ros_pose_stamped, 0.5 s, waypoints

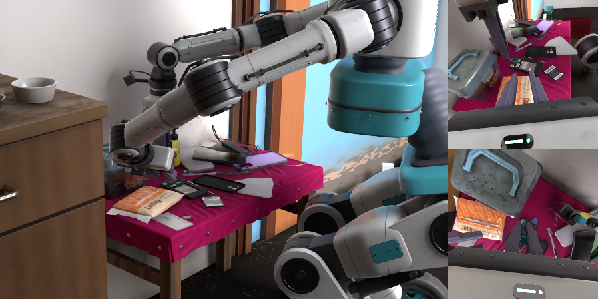R 559 -37 78, 1 0 -100, -5 -100 0, 12. L 509 76 80, -1 -82 -57, -100 1 0, 30. Base. Camera -95 1618 706, 27 -91 -32, -96 -29 2
right_pose: {position: {x: 0.5591, y: -0.0366, z: 0.0779}, orientation: {x: 1.000, y: -0.024, z: 0.006, w: 0.001}}
right_gripper: {position: 0.0123}
left_pose: {position: {x: 0.5089, y: 0.0765, z: 0.0801}, orientation: {x: 0.622, y: -0.631, z: 0.327, w: 0.329}}
left_gripper: {position: 0.0298}
base: {forward: 0.0000, left: 0.0000, turn_left: 0.000}

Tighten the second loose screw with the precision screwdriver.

right_pose: {position: {x: 0.5605, y: -0.0364, z: 0.0802}, orientation: {x: 1.000, y: -0.024, z: 0.001, w: -0.002}}
right_gripper: {position: 0.0000}
left_pose: {position: {x: 0.5091, y: 0.0763, z: 0.0802}, orientation: {x: 0.622, y: -0.631, z: 0.327, w: 0.329}}
